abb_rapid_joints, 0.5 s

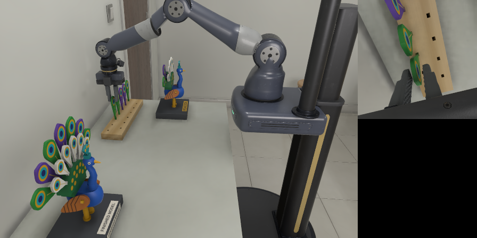R joints 5 71 42 0 68 87, 687 -61 891, -2 0 -100, -100 4 2, 20. Torso joints 576. Base. Camera 297 1065 1392, 8 -88 -46, -100 -9 0
MoveAbsJ [5.5,71.4,41.9,-0.4,67.5,86.7], vmax, fine, tool0;
g_MoveTo 20.4;
Set_torso [576.3];
Set_base [0.0,0.0,0.0];

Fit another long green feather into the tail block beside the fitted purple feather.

MoveAbsJ [5.5,71.3,41.9,-0.4,67.7,86.8], vmax, fine, tool0;
g_MoveTo 4.9;
Set_base [0.0,-0.1,0.0];
